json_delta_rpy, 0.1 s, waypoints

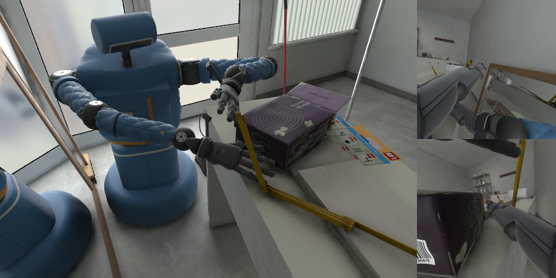R 739 331 754, 2 81 -58, 90 24 36, 28, tips 58 103 74, 33 143 96, 6 153 101, -22 144 97. L 677 207 889, 39 -75 -53, -89 -16 -42, 27, tips 58 -103 74, 33 -140 101, 6 -153 101, -22 -145 97. Camera 1303 61 1264, -80 19 -57, 25 97 -2

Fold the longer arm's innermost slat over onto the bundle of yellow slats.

{"right": {"position": {"x": -0.9, "y": 1.2, "z": -1.4}, "rotation": {"roll": 0.1, "pitch": 0.6, "yaw": 0.0}, "thumb": {"thumb_x": -0.3, "thumb_y": 0.4, "thumb_z": 0.1}, "index": {"index_x": 0.1, "index_y": 0.0, "index_z": 0.0}, "middle": {"middle_x": 0.0, "middle_y": 0.8, "middle_z": -0.1}, "ring": {"ring_x": 0.1, "ring_y": -1.7, "ring_z": 2.4}}, "left": {"position": {"x": 0.2, "y": -0.3, "z": -0.1}, "rotation": {"roll": 0.0, "pitch": 0.4, "yaw": 0.3}, "grip": 0.27, "thumb": {"thumb_x": -0.3, "thumb_y": -0.1, "thumb_z": 0.0}, "index": {"index_x": 0.0, "index_y": -2.7, "index_z": -3.7}, "middle": {"middle_x": 0.0, "middle_y": -0.7, "middle_z": -0.9}, "ring": {"ring_x": 0.0, "ring_y": -0.7, "ring_z": -0.9}}}
